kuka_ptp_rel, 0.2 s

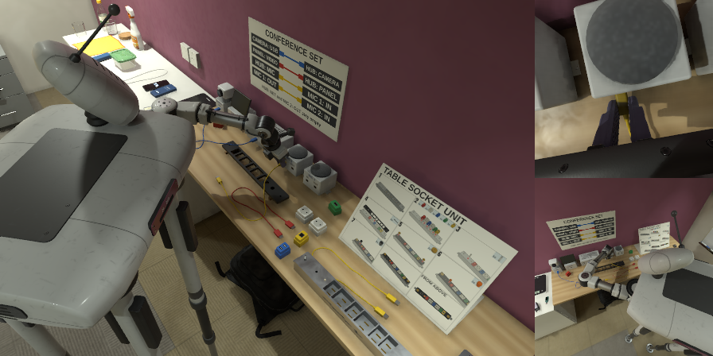R joints -14 98 94 108 -80 -71 -53, 667 -362 40, 26 -25 -93, -69 -72 1, 14. Torso joints 555. Base. Camera -460 -492 1007, 72 12 -68, 16 -99 0

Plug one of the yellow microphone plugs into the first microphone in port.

PTP_REL {A1 0.04, A2 1.16, A3 0.60, A4 0.01, A5 -0.86, A6 0.92, A7 -0.15}
GRIP(26.9)
SET_torso({t1 -1.6})
